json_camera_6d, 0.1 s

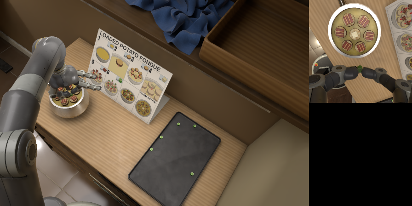R -358 -41 1070, -3 48 88, 88 -41 26, 5, tips 0 -16 158, 30 120 162, 0 12 160, -30 114 166. Base. Camera 1923, 8 -49 -87
{"arm": {"position": [-0.358, -0.041, 1.070], "rotation": [-0.483, -0.776, 0.405, 0.875, -0.411, 0.256], "gripper": 0.005, "thumb": [0.000, -0.016, 0.158], "index": [0.030, 0.120, 0.162], "middle": [0.000, 0.012, 0.160], "ring": [-0.030, 0.114, 0.166]}, "base": [0.000, 0.000, 0.000]}

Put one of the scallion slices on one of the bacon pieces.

{"arm": {"position": [-0.403, -0.070, 1.095], "rotation": [-0.490, -0.773, 0.402, 0.871, -0.417, 0.259], "gripper": 0.001, "thumb": [0.000, -0.016, 0.157], "index": [0.030, 0.120, 0.161], "middle": [0.000, 0.010, 0.159], "ring": [-0.030, 0.119, 0.161]}, "base": [0.000, 0.000, 0.000]}
